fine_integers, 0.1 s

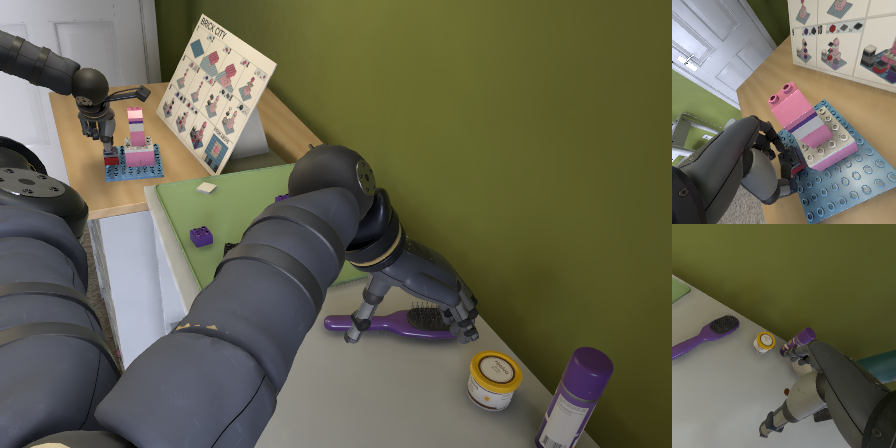R 370 -449 1051, 0 0 -100, 88 -48 0, 96, tips 15 -12 123, 21 106 124, 4 106 125, -13 107 122, -28 104 102. L 476 497 839, 0 0 -100, -44 -90 0, 10, tips 17 -28 106, 18 -62 107, 6 -44 74, -10 -40 66, -21 -39 59. Base. Camera -37 -701 1492, 62 56 -56, 71 -70 9
37004,-44935,105068,-26981,-16074,-71,9600,1496,-1204,12306,2111,10565,12424,396,10633,12532,-1254,10669,12163,-2815,10436,10223,47648,49736,83902,30573,-7086,18,977,1735,-2804,10580,1845,-6192,10704,634,-4370,7360,-973,-4050,6589,-2132,-3933,5927,0,0,0

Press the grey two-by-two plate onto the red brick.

36998,-44970,105053,-26978,-16072,-75,9600,1492,-1200,12307,2112,10562,12425,393,10631,12533,-1256,10666,12164,-2816,10434,10224,47646,49729,83898,30570,-7086,15,583,1735,-3104,10680,1802,-6070,10750,633,-4371,7498,-975,-3964,6634,-2117,-3964,5989,-3,0,0
